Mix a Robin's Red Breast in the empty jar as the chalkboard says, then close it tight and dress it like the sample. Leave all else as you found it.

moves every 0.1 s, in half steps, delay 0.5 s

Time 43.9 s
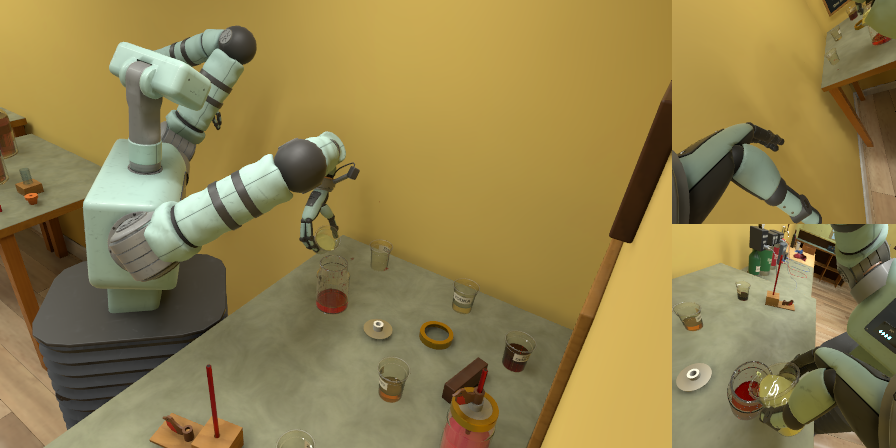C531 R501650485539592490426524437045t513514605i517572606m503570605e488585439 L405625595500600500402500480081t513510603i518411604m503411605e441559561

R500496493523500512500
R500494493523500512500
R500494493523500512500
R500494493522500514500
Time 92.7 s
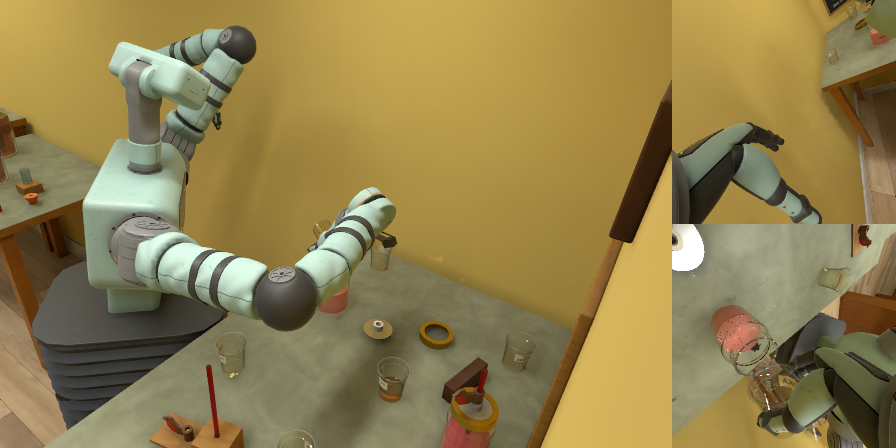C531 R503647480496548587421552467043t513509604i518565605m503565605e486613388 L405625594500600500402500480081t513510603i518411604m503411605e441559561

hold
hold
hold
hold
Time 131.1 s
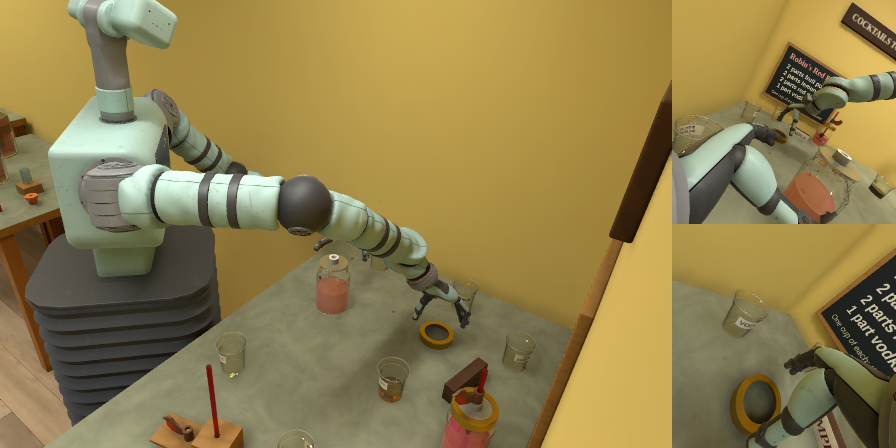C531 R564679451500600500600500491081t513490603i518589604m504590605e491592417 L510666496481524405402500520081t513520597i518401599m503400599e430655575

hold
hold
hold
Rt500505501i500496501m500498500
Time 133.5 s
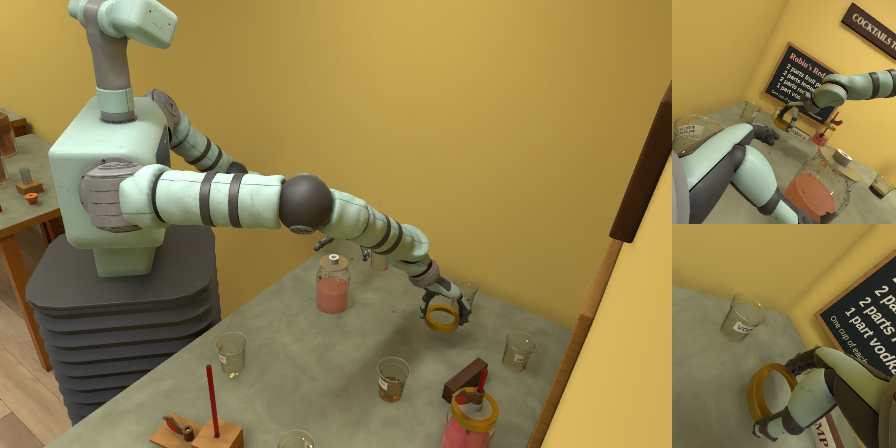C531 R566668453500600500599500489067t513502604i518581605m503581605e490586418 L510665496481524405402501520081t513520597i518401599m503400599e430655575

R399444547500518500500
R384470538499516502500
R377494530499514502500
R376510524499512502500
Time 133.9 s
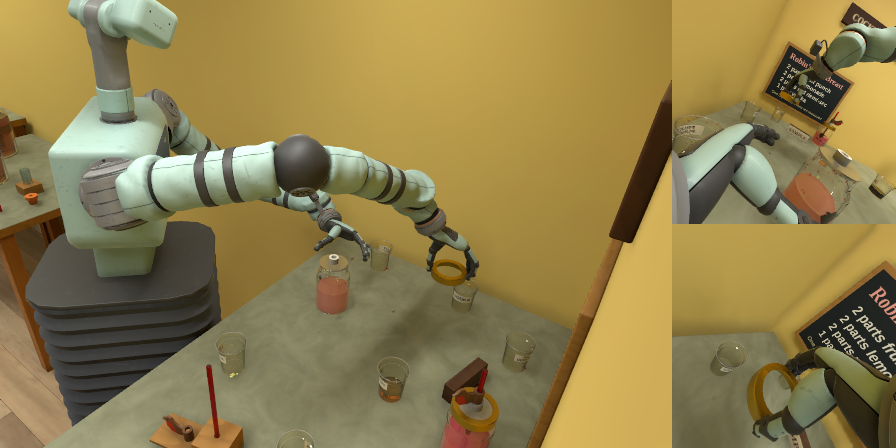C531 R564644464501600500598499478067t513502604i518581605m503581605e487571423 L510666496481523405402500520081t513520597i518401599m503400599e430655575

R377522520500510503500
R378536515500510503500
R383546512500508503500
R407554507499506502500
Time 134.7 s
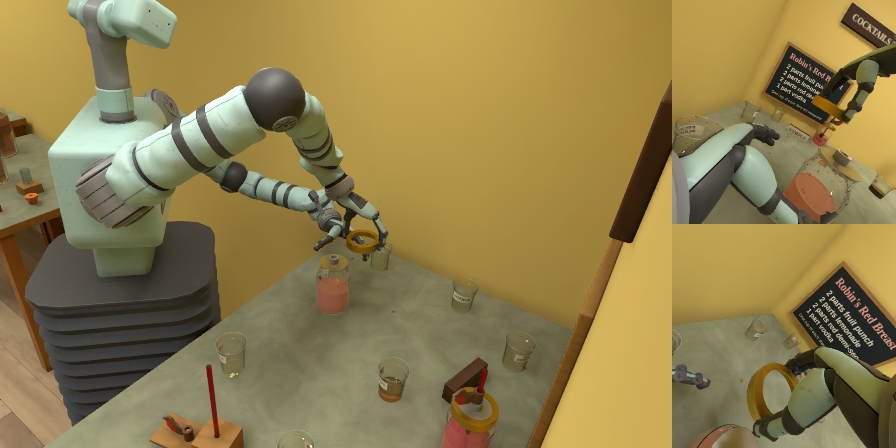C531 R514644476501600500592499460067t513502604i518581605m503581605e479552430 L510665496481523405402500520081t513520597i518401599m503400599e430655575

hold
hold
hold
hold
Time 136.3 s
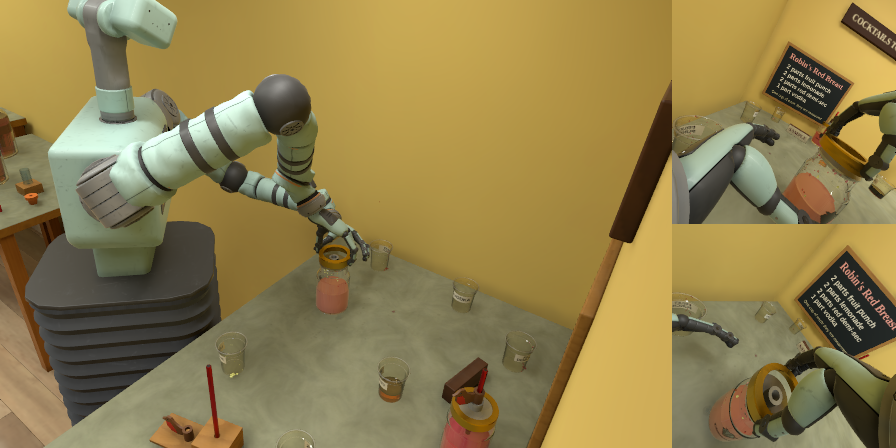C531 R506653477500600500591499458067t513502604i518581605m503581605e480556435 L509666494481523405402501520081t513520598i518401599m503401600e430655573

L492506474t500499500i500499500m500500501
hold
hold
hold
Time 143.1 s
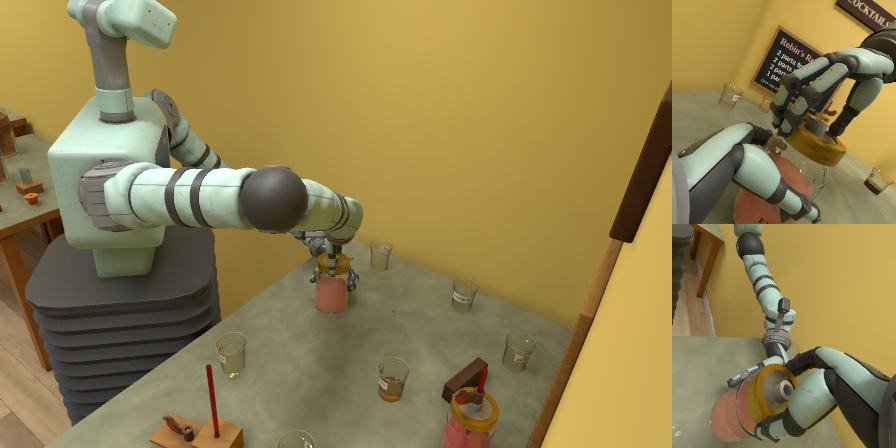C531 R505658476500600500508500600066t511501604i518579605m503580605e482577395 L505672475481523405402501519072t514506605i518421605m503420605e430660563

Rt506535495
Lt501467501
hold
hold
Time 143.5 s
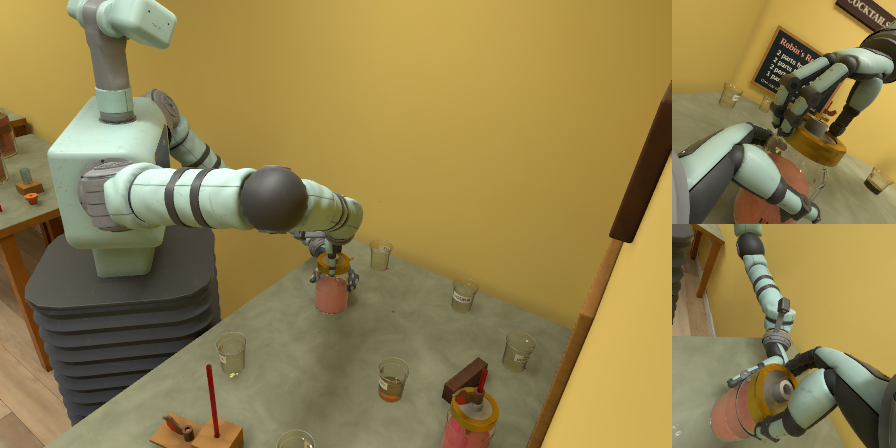C531 R505658476500600500508500600066t511501604i518579605m503580605e482577395 L505672475481523405402501519072t514506605i518421605m503420605e430660563

hold
hold
hold
hold
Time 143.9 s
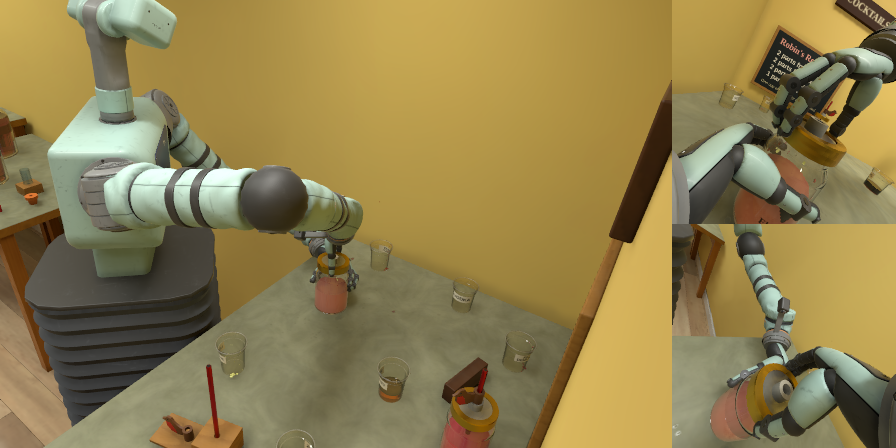C531 R505658476500600500508500600066t513501604i518579605m503579605e482577395 L505672475481523405402501519072t513505605i518421605m503420605e430660563

hold
hold
hold
hold
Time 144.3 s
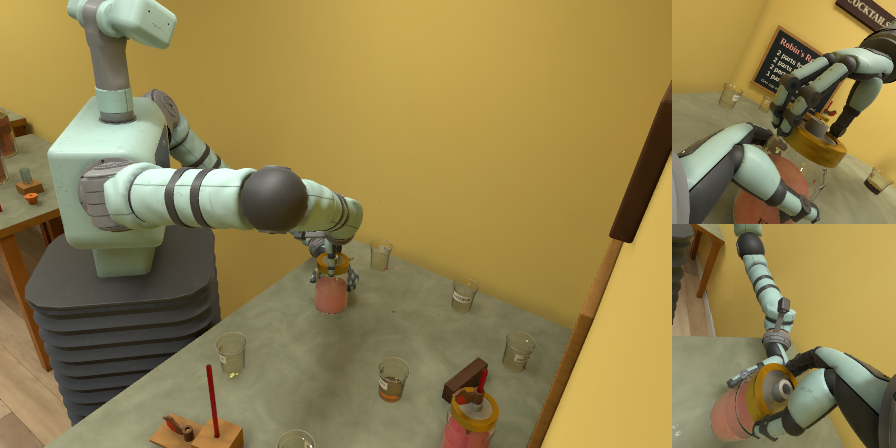C531 R505658476500600500508500600066t513501604i518579605m503579605e482577395 L505672475481523405402501519072t513505604i518422605m503421605e430660563

hold
hold
hold
hold
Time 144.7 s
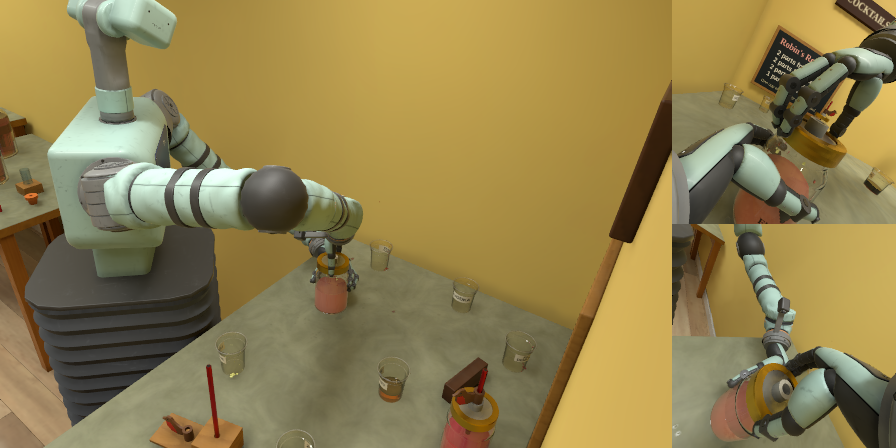C531 R505658476500600500508500600066t513501604i518579605m503579605e482577395 L505672475481523405402501519072t513505604i518422605m503421605e430660563

hold
hold
hold
hold
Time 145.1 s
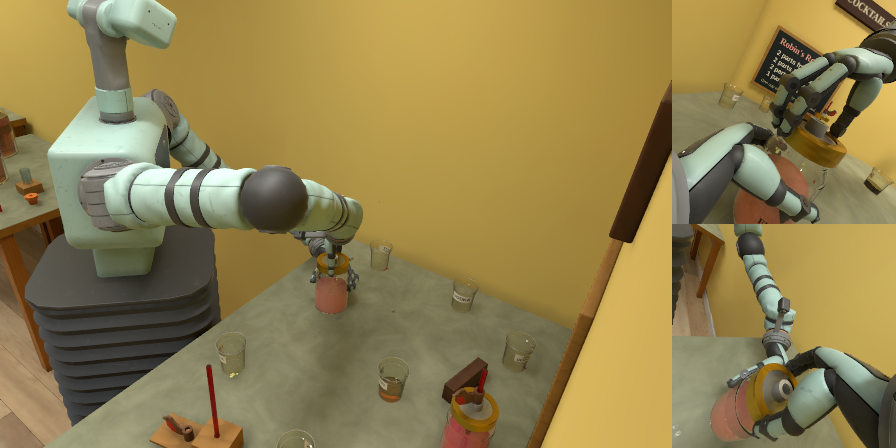C531 R505658476500600500508500600066t513501604i518579605m503579605e482577395 L505672475481523405402501519072t513505604i518422605m503421605e430660563

hold
hold
Rt502523499i499485501m500494500
Rt500505500i500496500m500499500
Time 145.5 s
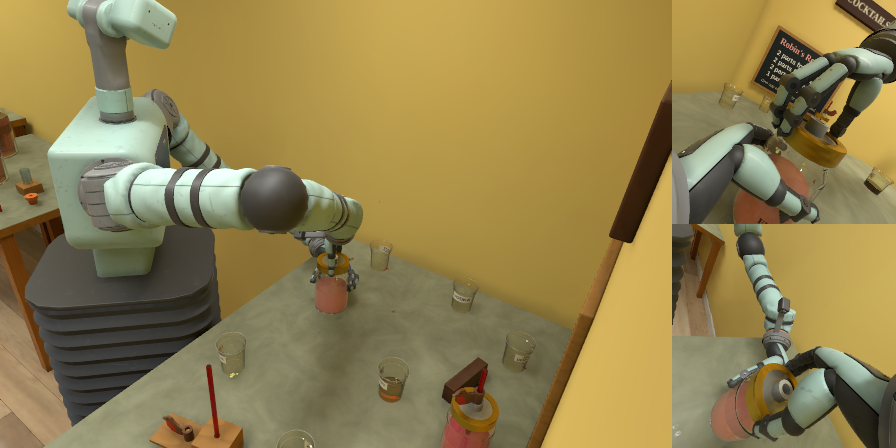C531 R505658476500600500508500600066t513501604i517579605m503579605e482577395 L505672475481523405402501519072t513505604i518422605m503421605e430660563

Rt500499500i500501500m500501500
Rt500499500i500501500m500502500
Rt500499500i500502500m500502500
Rt501499500i500503500m500503500
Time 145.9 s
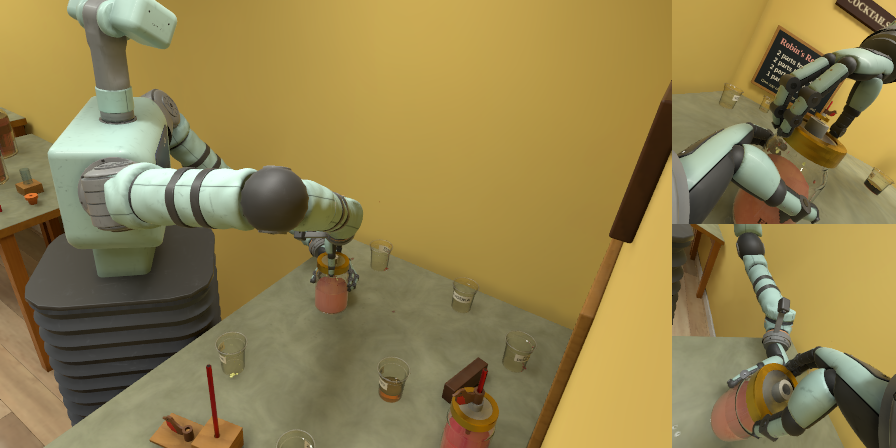C531 R505658476500600500508500600066t513501604i517579605m503579605e482577395 L505672475481523405402501519072t513505604i518422605m503421605e430660563

Rt501493500i500506500m500507500
Rt501490498i500507499m500508500
hold
Rt500497500
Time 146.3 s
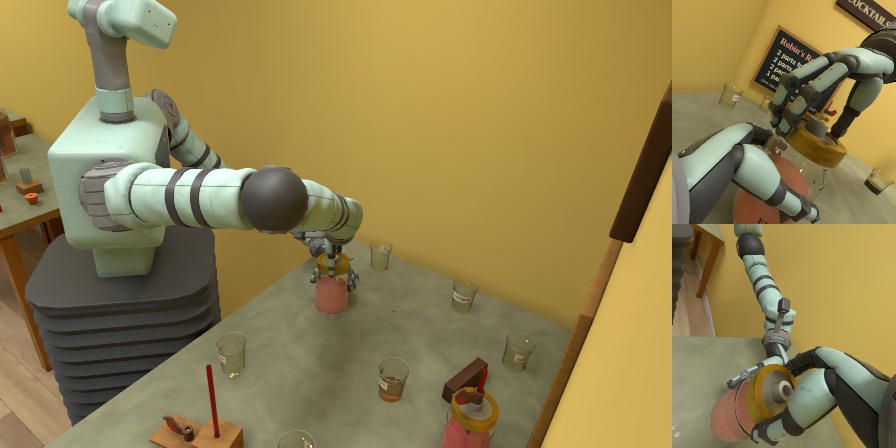C531 R505658476500600500508500600071t513497604i517581605m503581605e482577395 L505672475481523405402500519071t513505604i518422605m503421605e430660563

hold
Rt499502501
hold
hold
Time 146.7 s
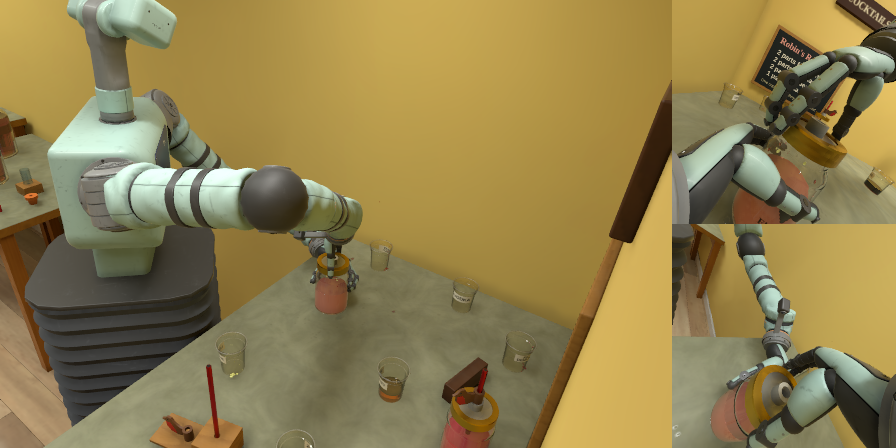C531 R505658476500600500508500600081t513489603i518589604m503589605e482577395 L505672475481523405402500519071t513505604i517422605m503421605e431660563

R497498500500496500500
R497496500500486500500
R499496502500468500500
R499498502500434500500
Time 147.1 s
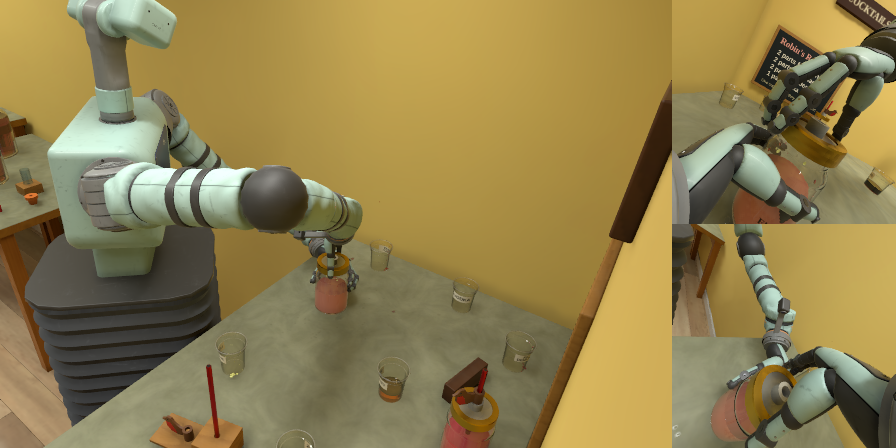C531 R505658476500600500508500600081t513489603i518589604m503590605e482577395 L505672475481523405402500519071t513505604i517422605m503421605e431660563

R499498502500406500500
R500498503500392500500
R499498502500388500500
R498496503500388500500
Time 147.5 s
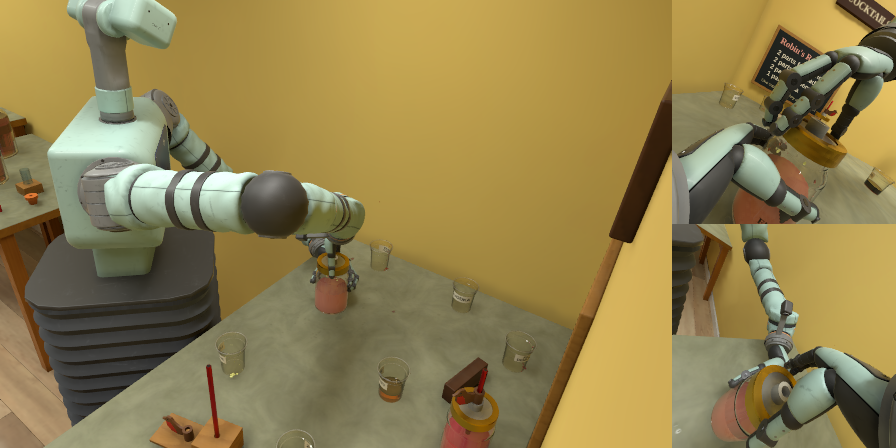C531 R505658476500600500496500600081t513490603i518589604m503590605e483581394 L505672475481523405402500519071t513505604i517422605m503421605e431660563

R496496502501388498500 Lt500467501
R497498500500388497500
R498498499498388499500
R499496502497388498500
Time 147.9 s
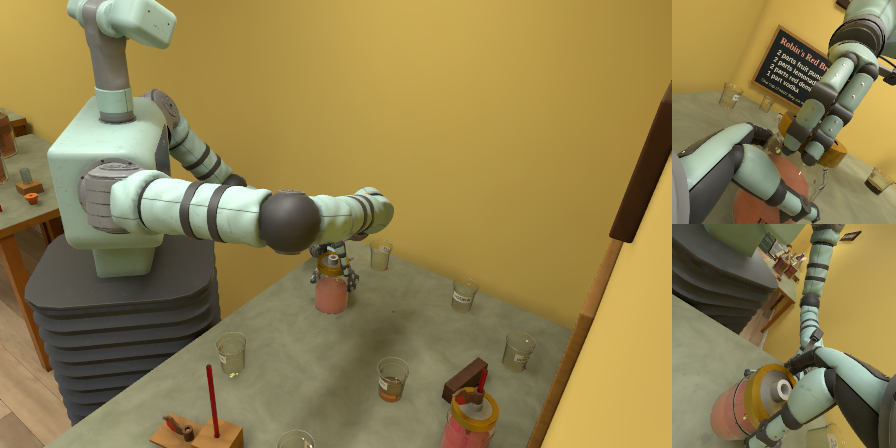C531 R505658476500600500427500569081t513490603i518589604m503590605e488589406 L505672475481523405402500519072t513505604i517422605m503421605e431659564

R500496500498388496500
R500496497498388496500
R500496497498388496500
R500496497500386497500
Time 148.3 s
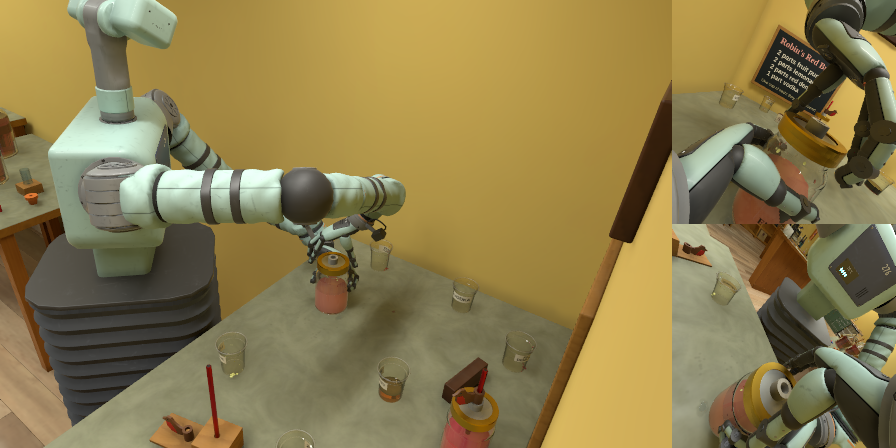C531 R505658477499600502400499491081t513490603i518589604m503590605e491587427 L505672475481523405402500519071t513505604i517422605m503421605e431660564

R500498497498386499500
R500498497498388499500
R500496497500390497500
R498496499501390498500
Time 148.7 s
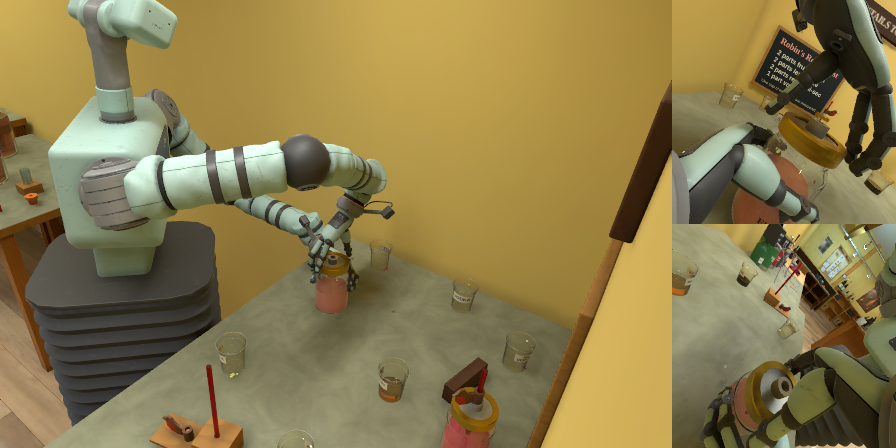C531 R505658477499600501440500420081t513490603i518589604m503590605e488579441 L505672476481523405402500519071t512505604i517422605m503421605e431660563

R498496499500390500500
R498496499500390500500
R498496499501390498500
R498498499501392498500
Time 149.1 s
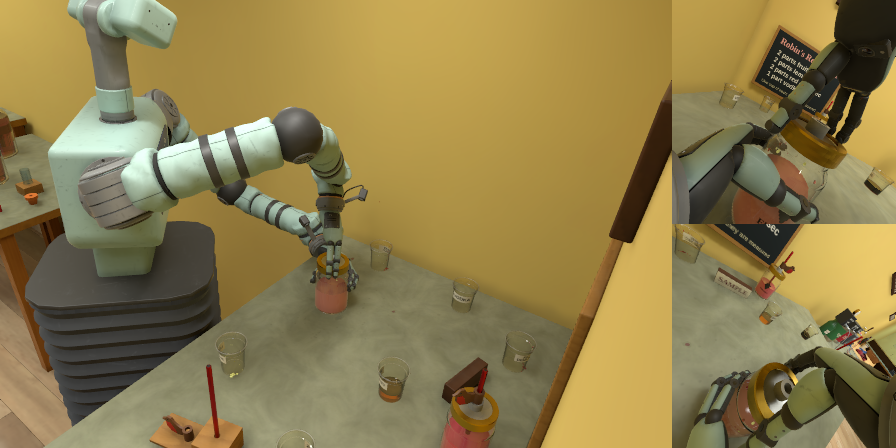C531 R505658477500600500522500402081t513490603i518589604m503590605e485569444 L505672476481523405402500519071t512505604i517422605m503421605e431660563

R498498499500402500500
R497496498500442500500
hold
hold
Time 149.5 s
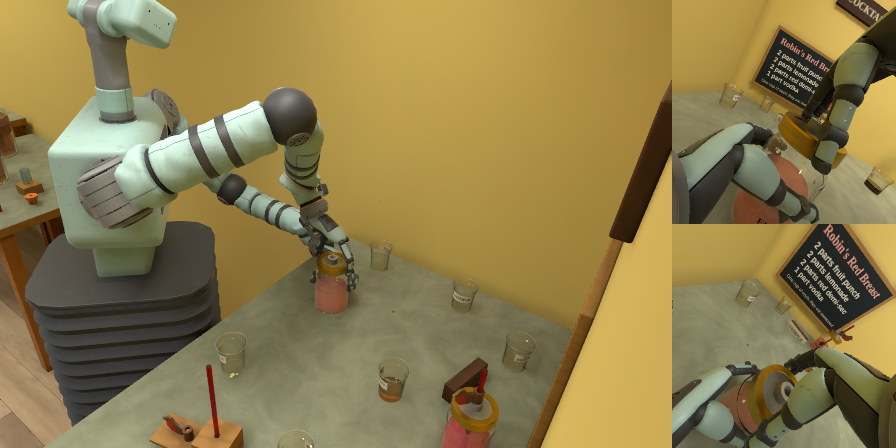C531 R505658477500600500588500452081t513490603i518589604m503590605e482561437 L505672476481523405402500519071t512505604i517422605m503421605e431660563

hold
R500498500500500500500
Rt500503501i500497501m500497500
Rt500509501i500491501m500491500
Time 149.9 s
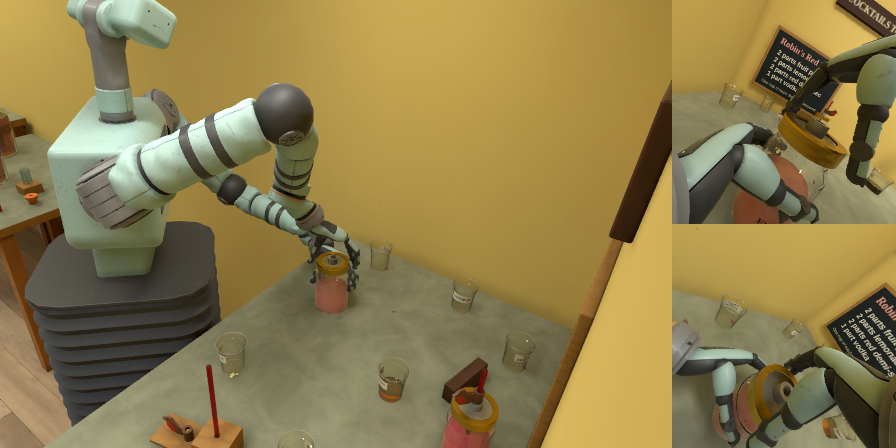C531 R505658477500600500600500498081t513490603i518589604m503590605e482558429 L505672475481523405402500519071t512505604i517422605m503421605e431660564

Rt500512501i500489501m500488500
Rt500512500i500488500m500488500
Rt500502500i500499500m501500500
Rt500514502i500492502m500498500 Lt502468502
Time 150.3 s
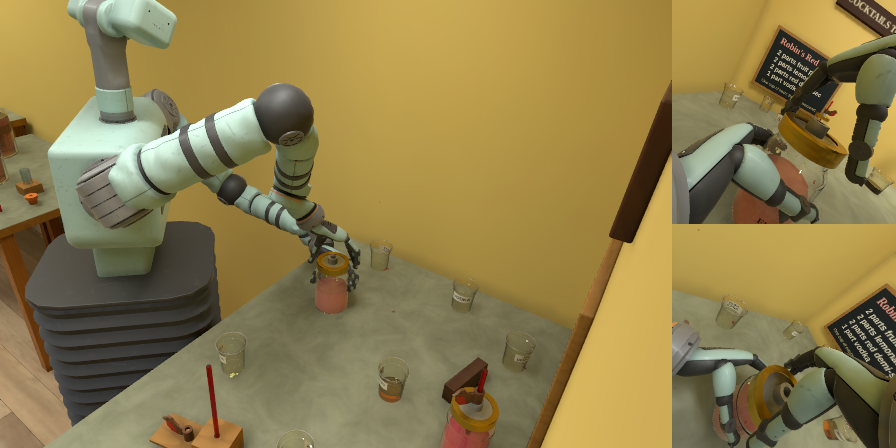C531 R505658477500600500600500497081t513490603i518589604m503589605e482558429 L505672475481523405402500519071t512505604i517422605m503421605e431660563

Rt501527501i500484502m500494500
Rt501533499i500480501m500490500
Ri499480500
Rt502531497i499478499m500489499
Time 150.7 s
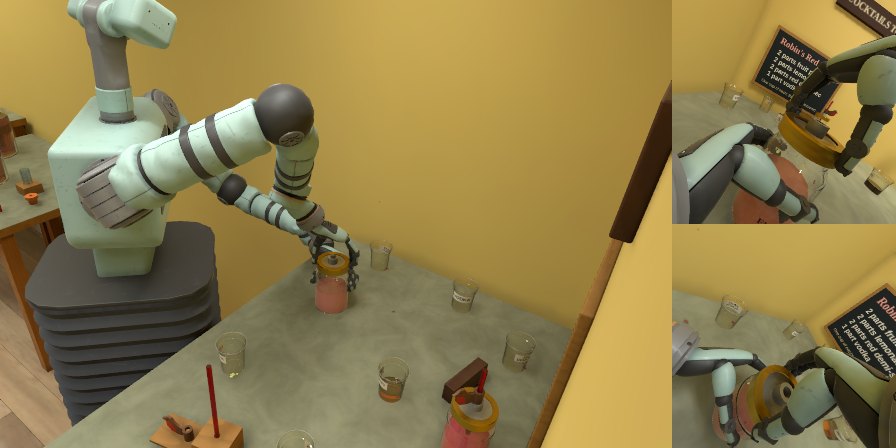C531 R505658477500600500600500497069t513498604i518580605m503580605e482558429 L505672475481523405402500519071t512505604i517422605m503421605e431660563

hold
Rt502532497
hold
R497498500500506500500
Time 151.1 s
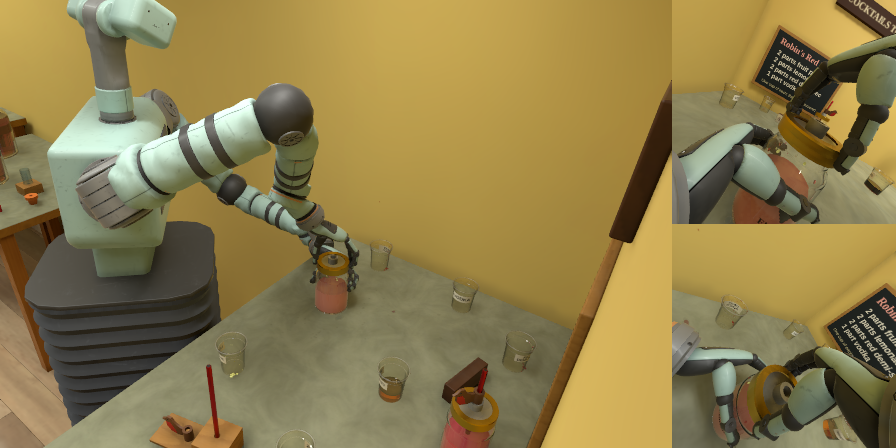C531 R505658477500600500600500497067t513501605i518579606m503580605e482558429 L505672475481523405402500519072t512506604i517421605m503421605e431660563

R497498500501526498500
R499498502501550498500
R500500500500578500500
R500500500500598500500
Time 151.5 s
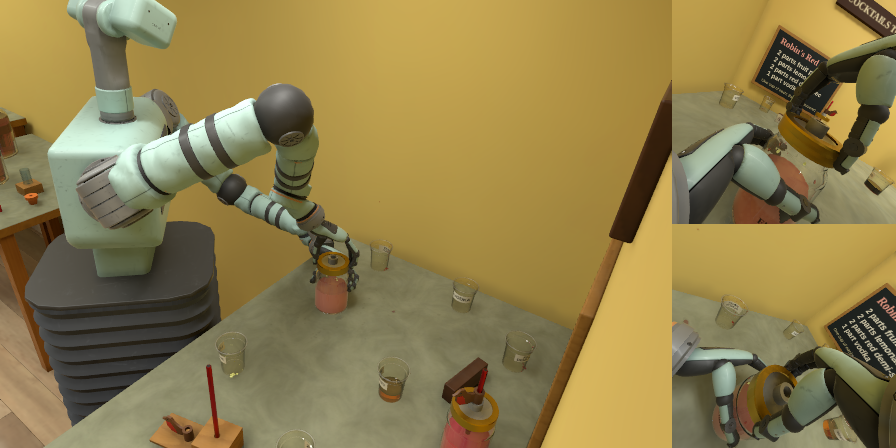C531 R505658477500600500600500497066t513500605i517579606m503580605e482558429 L505672475481523405402500519072t513506604i517422605m503421605e431660563

R497500500500606500500
R497500500500610500500
R497500500500610500500
R496500499499608502500
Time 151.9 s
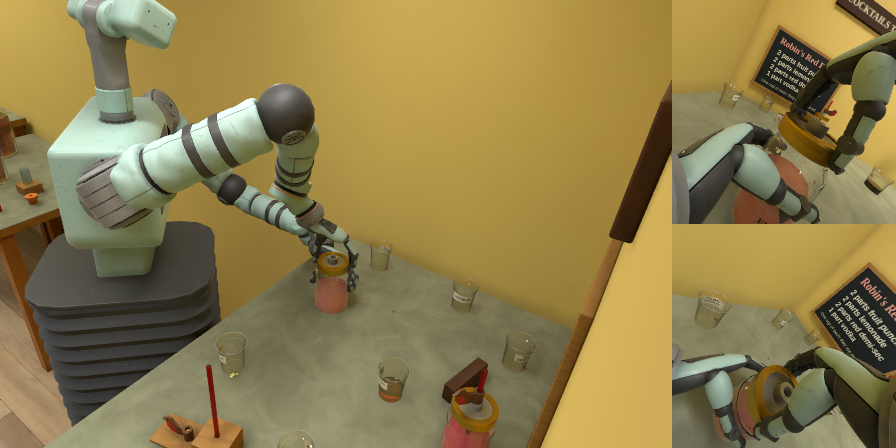C531 R505658477500600500592500461066t512500605i518579606m503580605e482560435 L505672475481523405402500519072t512506604i517421605m503421605e431660563

R496500499499608502500t504530497
R496500499500608500500
R494500501500608500500
R496500499502608501500
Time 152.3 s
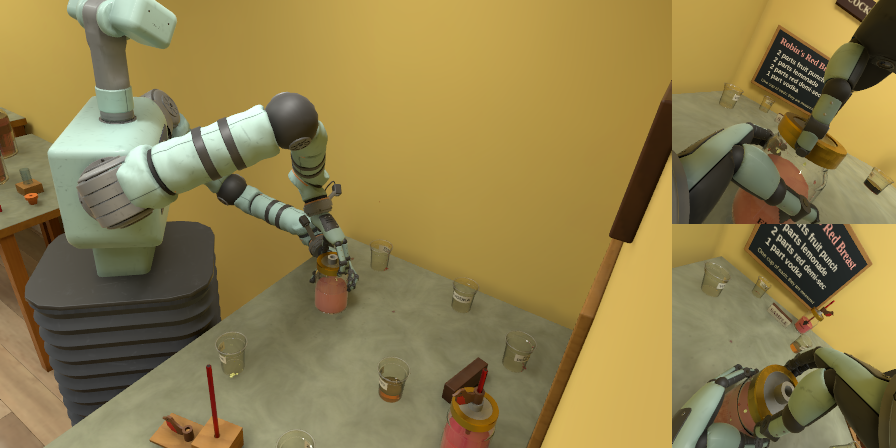C531 R505659477500600500535500406066t512501605i518580605m503581605e484568444 L505672476481523405402500519072t512506604i517422605m503421605e431660563

R497500500503608500500
R497502500500608500500t498530497m501489500
R496500499500604500500
R497500500500596500500 Lt504467502
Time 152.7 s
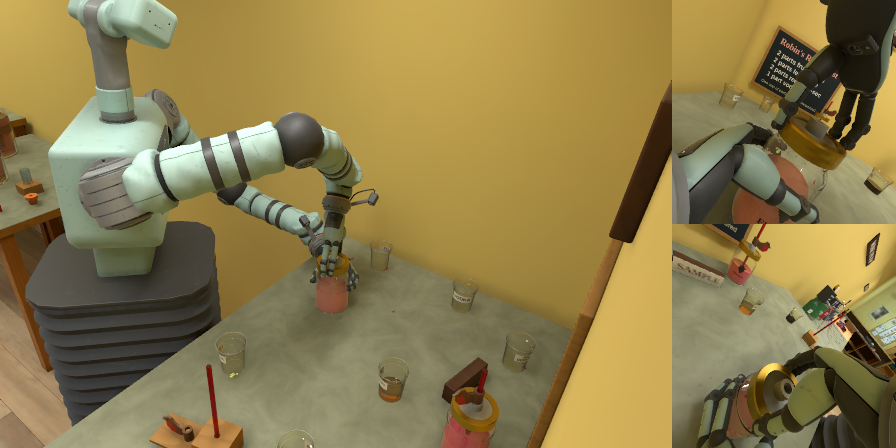C531 R505659477500600500456500410066t515501605i518580605m503580605e487577444 L505672476481523405402501519072t512506604i518422605m504421605e430660563

R497500500502578501500
R497500500502560501500
R496500502500544500500
R496500502500532500500
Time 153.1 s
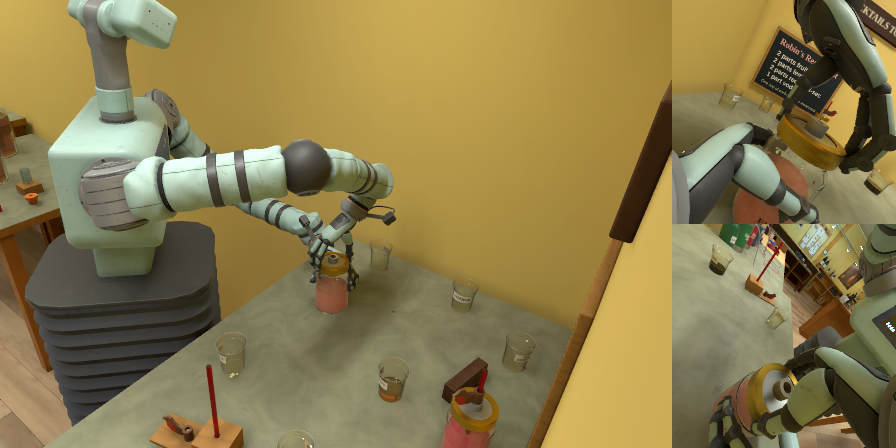C531 R505659477500600500405500469066t516501605i518580605m504580605e490585433 L505672476481523404402501519072t512506604i518422605m504421605e430660563

R498500503501526498500
R498500503501522498500
R497502500502522501500
R497502500502522501500
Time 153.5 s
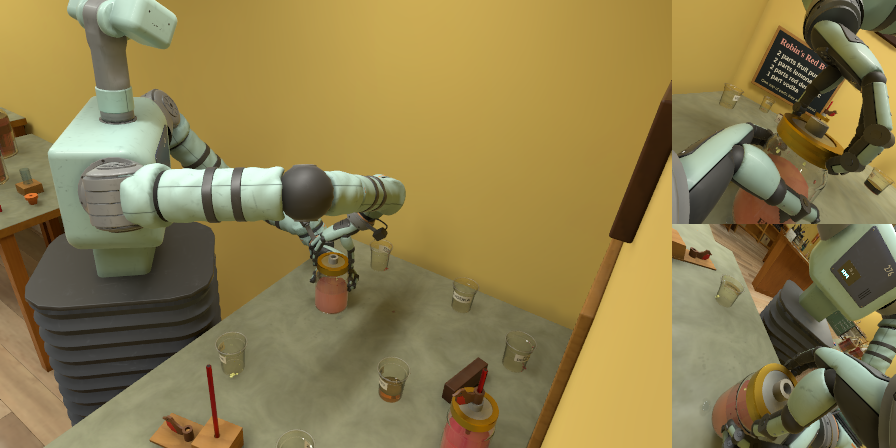C531 R505659476500600499401500517066t514500605i519579605m504580605e491588421 L505672476481523405402501519072t513506604i518422605m503421605e430660564

R497500500501520498500
R498500503501520498500
R498502503500520500500
R499502502500520500500
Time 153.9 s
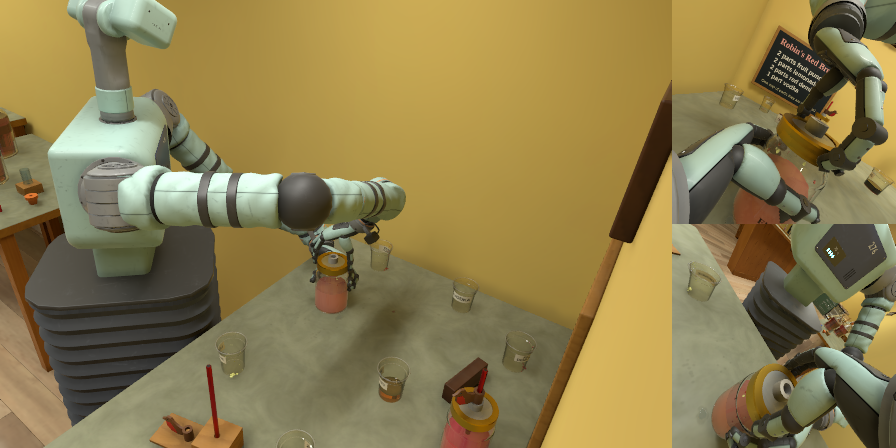C531 R505659477499600500406499534066t514500605i519579605m504580605e490589416 L505672476481523405402501519072t513506604i518422605m503421605e430660564

R499500502500520500500
R498500503500522500500
R498502503501522498500
R499502502501520498500
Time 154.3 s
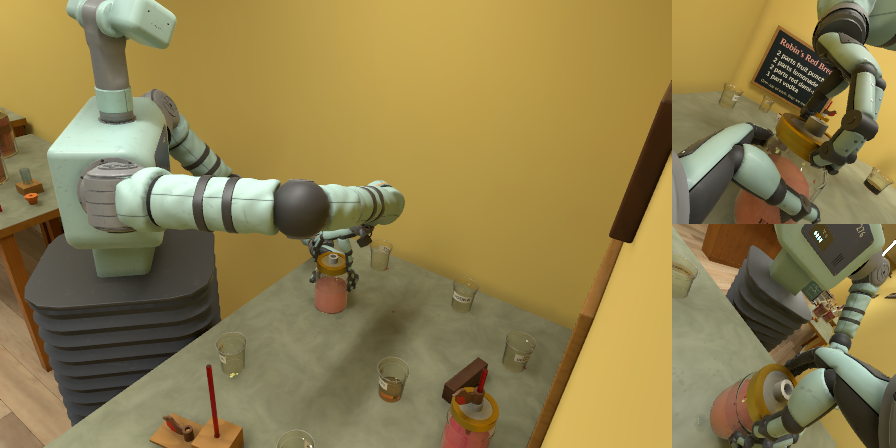C531 R505659476500600500413500548066t513500605i519579605m504579605e490589412 L505672475481523405402501519072t513506604i518422605m504421606e430660563

R499500502500520500500
R500500503500522500500t505532498i497480500
R499502504501522498500t508532498
R498500503501522498500 Lt500467501
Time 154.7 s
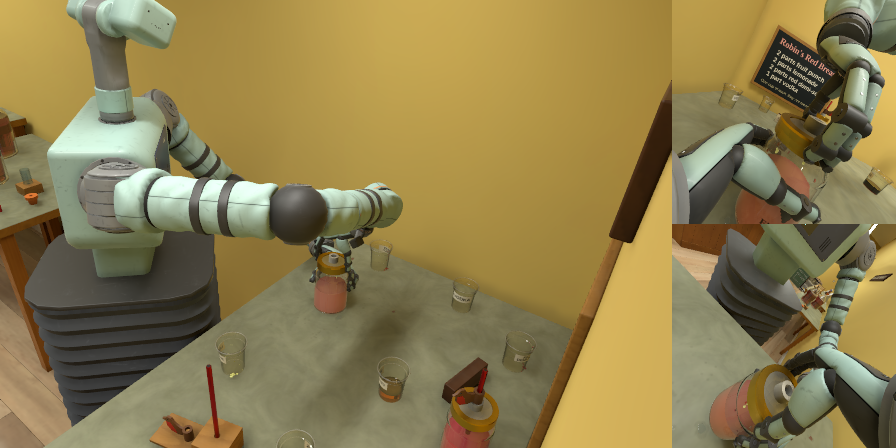C531 R505659476500600500421500562066t511500604i519578606m504579605e489590408 L505672475481523405402501520072t514506604i518422605m504421606e430660563

R499500502501516498500t511532498
R500500503500512500500
R500500503500510500500t513532498m499490500
R500500503501510498500t514533498i495480500
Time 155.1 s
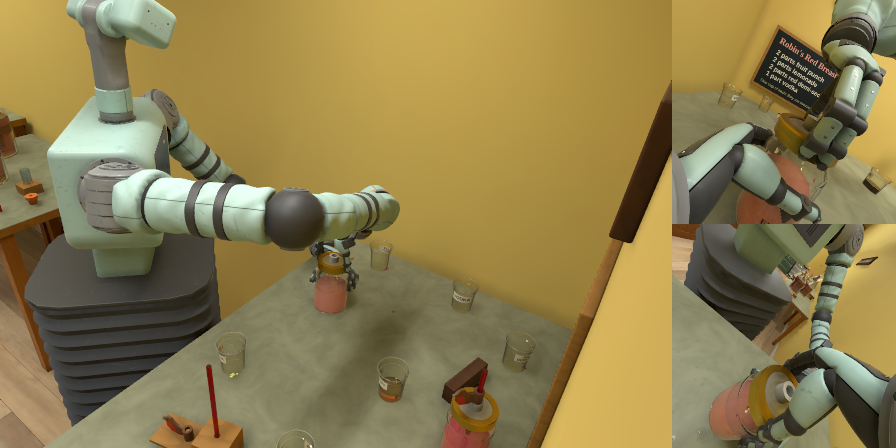C531 R505659476499600500431500572066t507500604i520578606m505580605e488589404 L505672476480523405402500520072t514506604i518422605m504421606e431660563

R500500503501512498500t515533498m498490500
R499500502501512498500
R499500502501512498500t516533497
R499498502500500500500 L499498502500500500500
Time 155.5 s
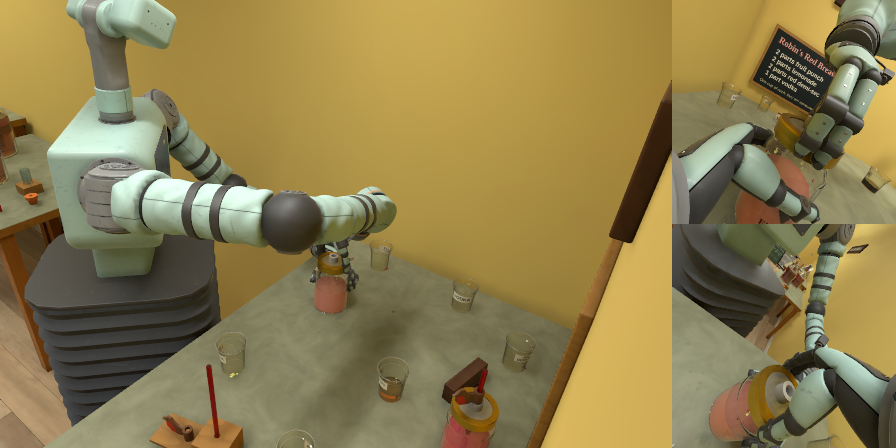C531 R505659476499600500437499577066t507500604i521578606m505580605e487589403 L505672475480523405402500521071t513505604i518422605m504421606e431659563

hold
Lt505468502
L497496500
Rt513533497i495478499
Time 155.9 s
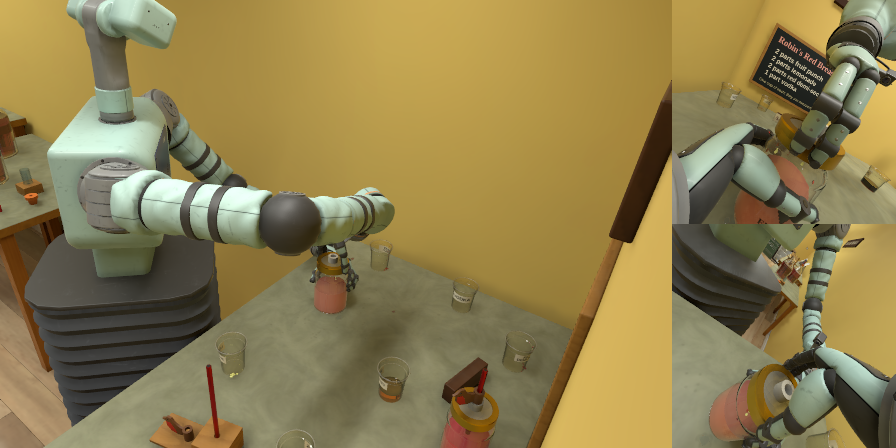C531 R505659476500600500441500581066t509500604i520578606m504579606e487589401 L505672475479523405402500522071t512506604i518422605m504421606e431659563

R497496500
hold
R497496500500506500500
R497496500500510500500 Lt506467502
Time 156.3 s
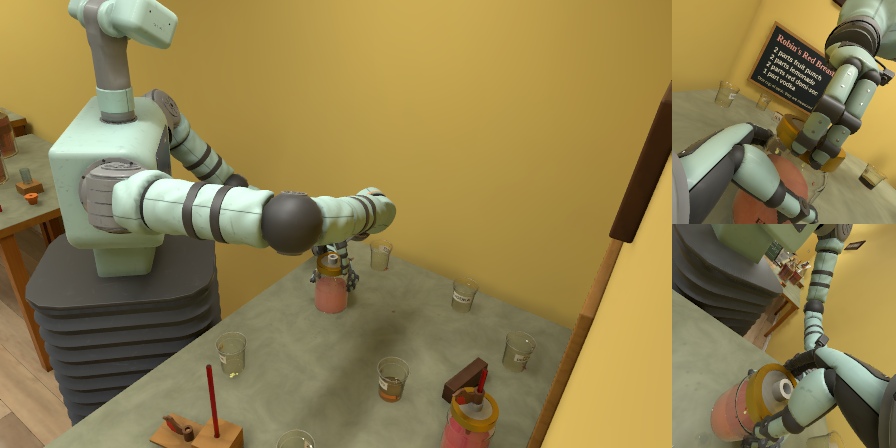C531 R505659477499600500438499579066t512500605i519579606m503579606e487589402 L505672476477523405403500523072t511506604i518422605m503421606e431659563

R499496502500516500500
R497496500500520500500
R497496500500518500500 Lt507467502
hold
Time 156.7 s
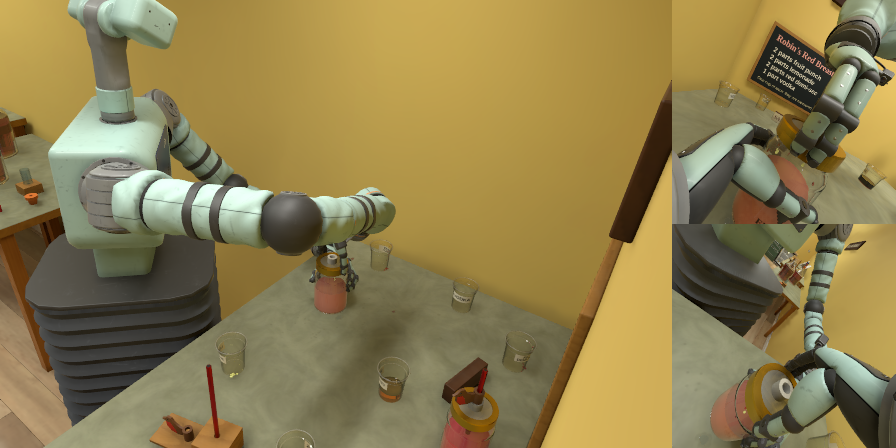C531 R505659476499600500438499579066t513500605i518579606m503579606e487589402 L505672475477523405403500524072t511506604i518422605m503421606e431659563

R499496502500508500500
Rt515533497
Lt508467502
Rt510531498i498481500
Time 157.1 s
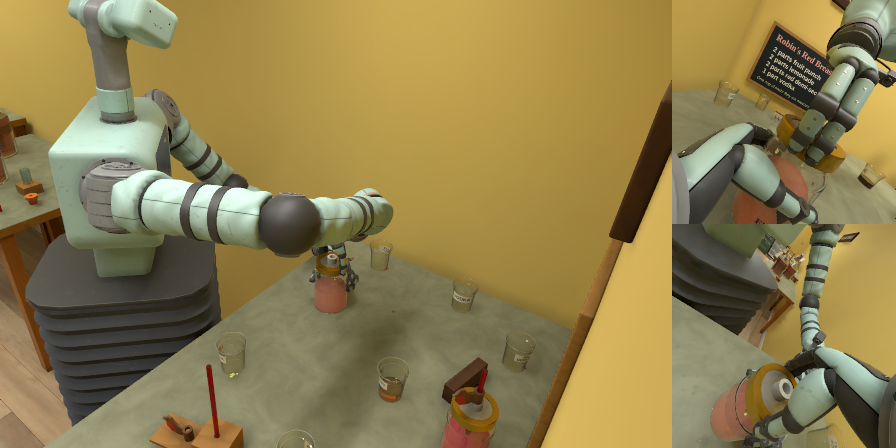C531 R505659476499600500445499584066t511500605i518579606m503579606e486589400 L505672475477523405403500524072t511506604i518422605m503421606e431659563

Rt511523500i498485501m500493500
Rt508512501i498495501m500498500
Rt505499501i499504500m501505500
Rt503491499i500507499m501509500
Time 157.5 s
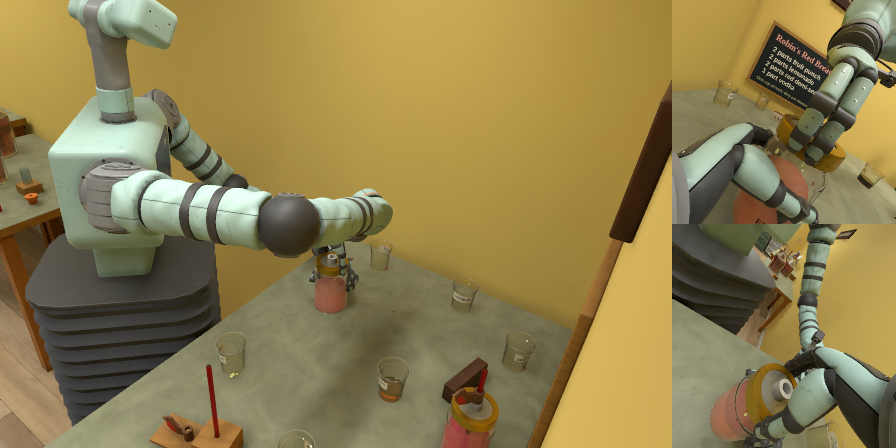C531 R505659477499600500446499584066t511500605i518579606m503579606e486589400 L505672476476523406403500524072t511506604i518422605m503421606e431659563

Rt502491499i501506499m502509500
Ri501505499m501507499
Rt500496499i501504499
hold
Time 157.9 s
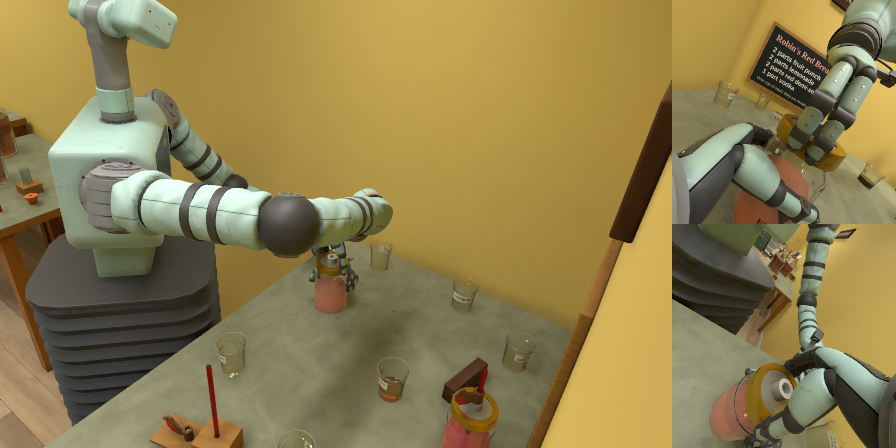C531 R505659477499600500446499584069t511499605i519581606m504580606e486589400 L505672475477523405403500523072t512506604i518423605m503421606e431659563

Rt500499500 Lt502467502
R497494500 Lt501477503i500518500m500509499
R497484500 Lt500493502i500505501m500503500
R497470500498498499500 Lt500500499i500499500m500499500
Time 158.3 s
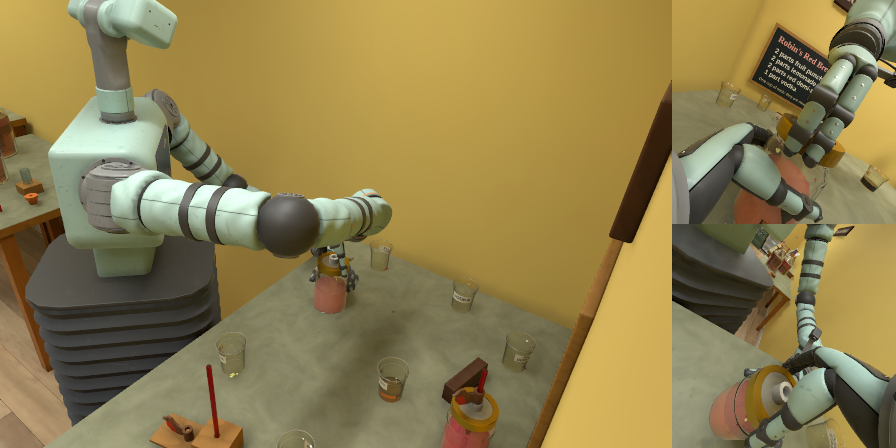C531 R505659477499600500448499585081t513490604i520588605m505589605e486589399 L505672475479523405402500522072t516506604i517422605m503422606e431659563

R497458500500496500500 Lt500500499i500499500m500499500
R496456499500496500500 L498494506t501502499i500499500m500499500
R496474499 L502490521500502500500t501502499i500498500m500498500
R497490500 L507484538t501507497i500493500m500492500
